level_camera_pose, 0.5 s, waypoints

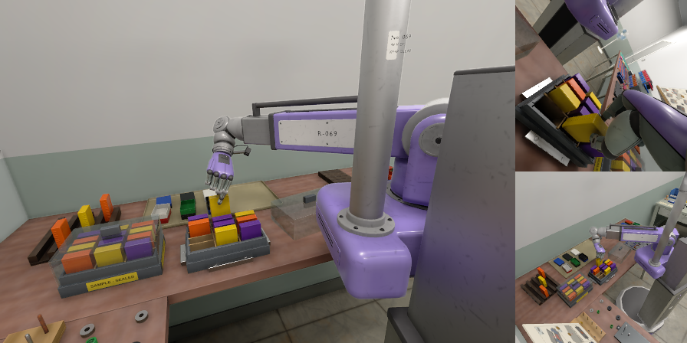R -130 305 656, -32 93 -16, 26 -8 -96, 2, tips 15 31 122, 16 63 122, 7 32 70, -8 29 64, -17 31 56. Base. Camera 441, -2 33 95, 100 5 0
R467576414468593484526492404002t500500500i500500500m500500500r500500500l500500500 B500500500

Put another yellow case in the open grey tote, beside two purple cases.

R468586414468593484526492404000t501509496i501492498r499500498l501500501
